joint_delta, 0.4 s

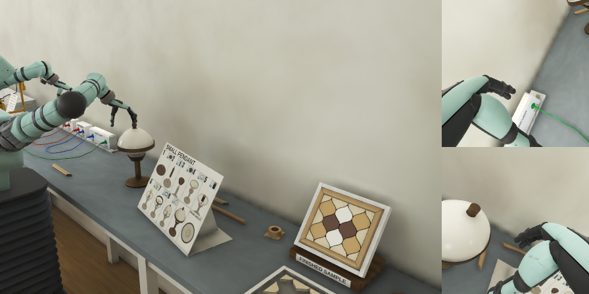R joints 128 93 -101 124 -127 97 -131, 443 -305 334, 1 0 -100, 91 -40 0, 77, tips 13 -5 104, 18 85 105, 3 85 105. L joints 67 89 -37 113 118 -84 46, 470 289 315, 0 -1 -100, -92 40 -1, 81, tips 12 10 103, 18 -89 104, 4 -89 105. Torso joints 282. Base. Camera -419 -1788 845, 65 67 -35, 72 -70 0

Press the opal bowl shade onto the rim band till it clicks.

R524577506539500538441502t500499500i500500500m500501500 L501497499496499499499499t500500500i500500500m500500500 B500500500
